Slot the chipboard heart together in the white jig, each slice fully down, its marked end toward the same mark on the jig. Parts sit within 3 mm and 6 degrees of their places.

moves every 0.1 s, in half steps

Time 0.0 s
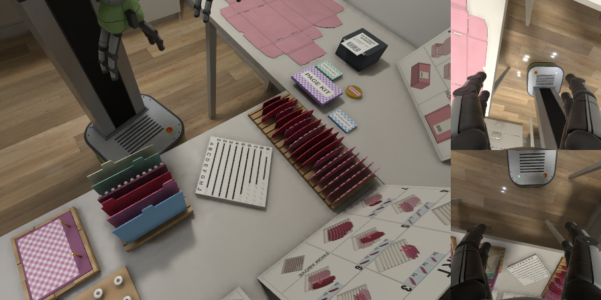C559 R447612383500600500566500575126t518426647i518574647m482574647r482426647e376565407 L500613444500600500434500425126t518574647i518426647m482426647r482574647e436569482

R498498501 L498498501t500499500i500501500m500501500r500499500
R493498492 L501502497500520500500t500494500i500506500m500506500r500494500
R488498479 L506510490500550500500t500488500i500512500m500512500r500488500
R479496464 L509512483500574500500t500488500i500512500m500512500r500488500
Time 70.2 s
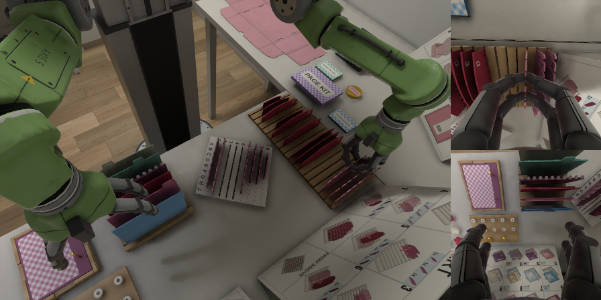C559 R456606276500600500583500556126t518426647i518574647m482574647r482426647e436558349 L591647329495599489555494417000t519505645i518494646m482494645r482505645e543575392

L497468503
L493452501
L486442500
L472430494
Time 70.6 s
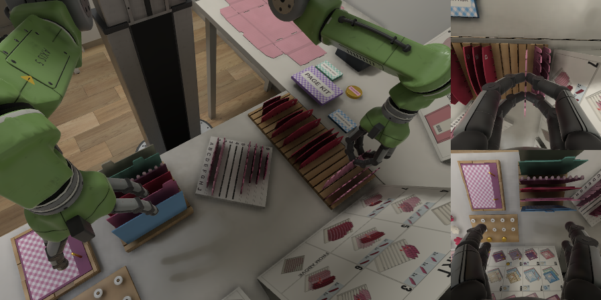C559 R456606276500600500583500556126t518426647i518574647m482574647r482426647e436558349 L590638328495599489555493417000t519505645i518494646m482494645r482505645e541574394

L452430494500498500500
L422450501501488501500
L395474508503478503500e445518530
L378488514504468504500e441522537
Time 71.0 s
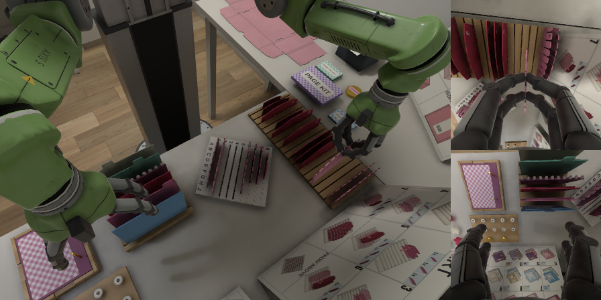C559 R456606276500600500583500556126t518426647i518574647m482574647r482426647e436558349 L575627328497599489562493422000t519505645i518494646m482494645r482505645e532576398

L374494515504462504500
L376496517503458506500
L377498515503456506500
L377500515503456506500
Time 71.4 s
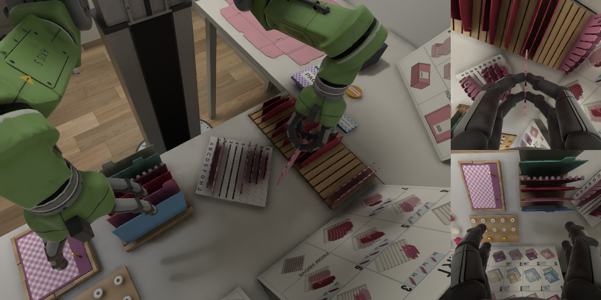C559 R456606276500600500583500556126t518426647i518574647m482574647r482426647e436558349 L548626331498599489583496444000t519505645i518494646m482494645r482505645e520579408

L376504517503456506500
L376508517501460507500
L377510515501464507500
L387516514501472504500
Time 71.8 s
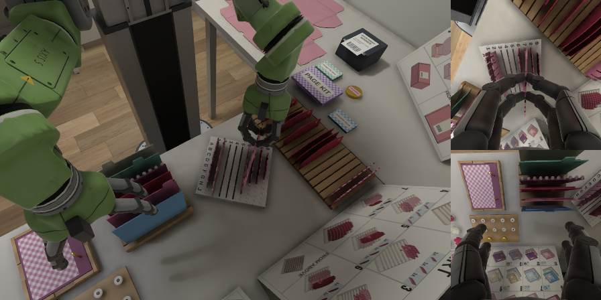C559 R456606276500600500583500556126t518426647i518574647m482574647r482426647e436558349 L522627334498599490596499471000t519505645i518494646m482494645r482505645e514578416

L404528514501482504500
L439546510
L475562506500498503500
L493558501
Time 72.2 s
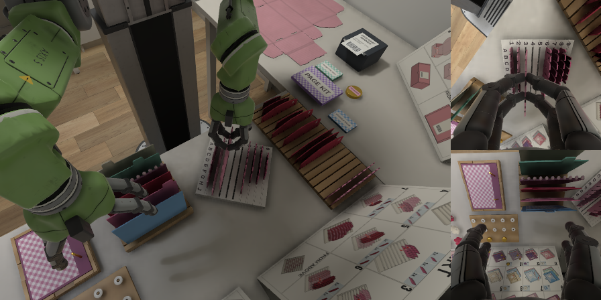C559 R456606276500600500583500556126t518426647i518574647m482574647r482426647e436558349 L508636336498600491598500479000t519505645i518494646m482494645r482505645e512580419

L499542501
L500524503
hold
L500502503
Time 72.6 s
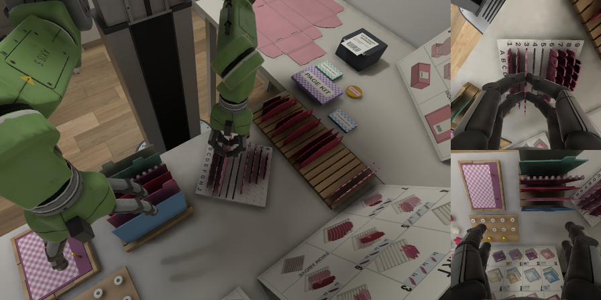C559 R456606276500600500583500556126t518426647i518574647m482574647r482426647e436558349 L508642336498600490598500479000t519505645i518494646m482494645r482505645e512581419

L500502503
hold
hold
hold
L500502503499498501500
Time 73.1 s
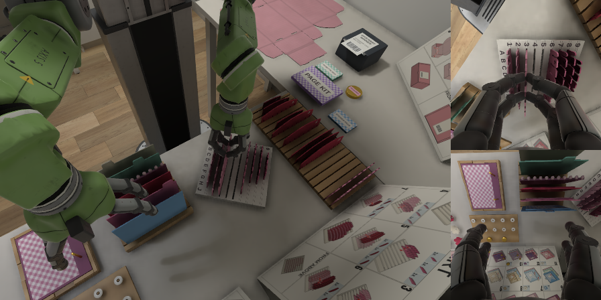C559 R456606276500600500583500556126t518426647i518574647m482574647r482426647e436558349 L508643336498599490598500479000t519505645i518494646m482494645r482505645e512581419

L501506501500498503500
L501508501501500504500
L501508501
L501506501
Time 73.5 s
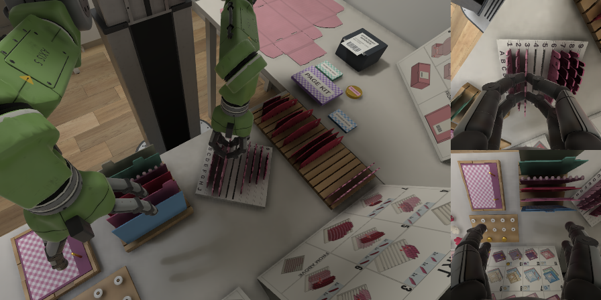C559 R456606276500600500583500556126t518426647i518574647m482574647r482426647e436558349 L508645336495599491598503479000t519505645i518494646m482494645r482505645e512582419

L500506503
L500506503
L500508503
L500508503
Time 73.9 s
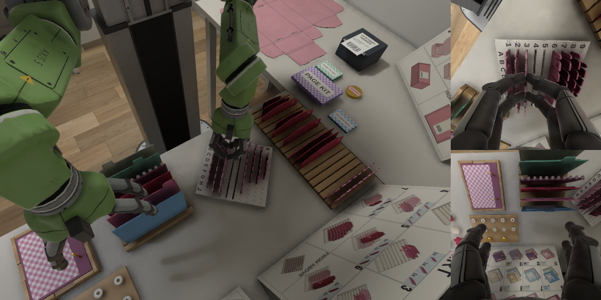C559 R456606276500600500583500556126t518426647i518574647m482574647r482426647e436558349 L508646336495599491598503479000t519505645i518494646m482494645r482505645e512582419

hold
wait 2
Lt500481489i500530481m500529482r500472483
L500498503t500497499i500506498m500506498r500495498
L500496503t500501500i500499500m500499500r500501500
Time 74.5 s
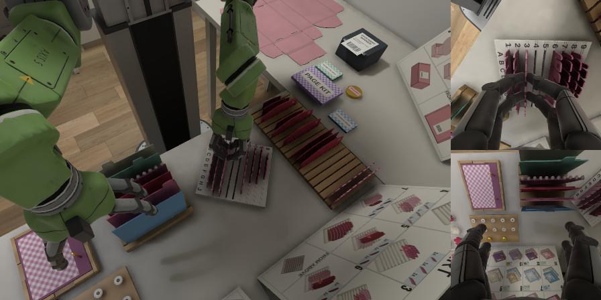C559 R456606276500600500583500556126t518426647i518574647m482574647r482426647e436558349 L508647336495599491598503479000t519506646i518493647m482493646r482506646e512582419

Lt500501500i500499500m500499500r500501500
L499496501t500501499i500499499m500498499r500501499
L500496500t500502499i500498499m500498499r500501499
L501492501t500506500i500494500m500495500r500506500
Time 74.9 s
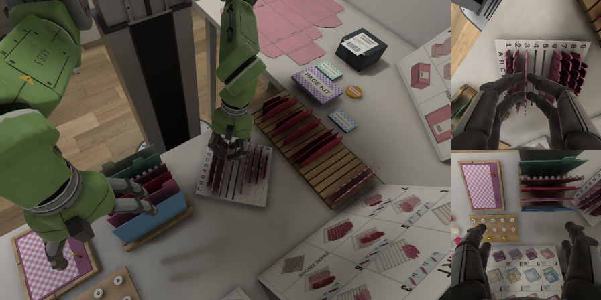C559 R456606276500600500583500556126t518426647i518574647m482574647r482426647e436558349 L508646336495599491598503479002t519509645i518490646m482490645r482508645e512582419

L500490503i500493500m500495501r500507501
L500486503i500496500r500505501
L501480501t500499501i500502500m500501501r500499501
L516474499500502500500t500494498i500510497m500509497r500491497
